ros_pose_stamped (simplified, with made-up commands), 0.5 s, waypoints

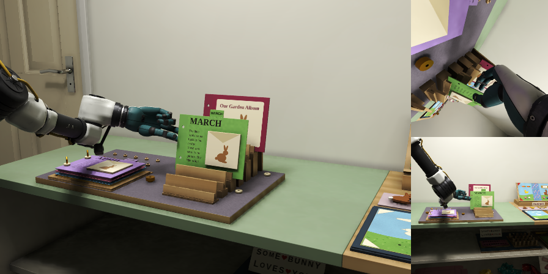R 309 -661 137, -34 -93 -17, 93 -31 -21, 14, tips 15 32 125, 24 62 125, 6 61 125, -10 40 66, -22 39 60. Base. Camera -805 -976 400, 95 20 -23, 20 -98 -1
pose: {position: {x: 0.3091, y: -0.6614, z: 0.1371}, orientation: {x: 0.576, y: 0.501, z: -0.566, w: 0.310}}
gripper: {position: 0.0140}
thumb: {thumb_x: 0.0149, thumb_y: 0.0323, thumb_z: 0.1247}
index: {index_x: 0.0239, index_y: 0.0615, index_z: 0.1251}
middle: {middle_x: 0.0061, middle_y: 0.0611, middle_z: 0.1252}
ring: {ring_x: -0.0100, ring_y: 0.0404, ring_z: 0.0658}
little: {little_x: -0.0217, little_y: 0.0387, little_z: 0.0597}
base: {forward: 0.0000, left: 0.0000, turn_left: 0.000}

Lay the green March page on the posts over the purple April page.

pose: {position: {x: 0.3042, y: -0.6754, z: 0.1338}, orientation: {x: 0.579, y: 0.502, z: -0.563, w: 0.310}}
gripper: {position: 0.0144}
thumb: {thumb_x: 0.0152, thumb_y: 0.0314, thumb_z: 0.1244}
index: {index_x: 0.0236, index_y: 0.0619, index_z: 0.1251}
middle: {middle_x: 0.0061, middle_y: 0.0613, middle_z: 0.1253}
ring: {ring_x: -0.0095, ring_y: 0.0403, ring_z: 0.0656}
little: {little_x: -0.0212, little_y: 0.0394, little_z: 0.0592}
base: {forward: -0.0001, left: -0.0006, turn_left: 0.000}
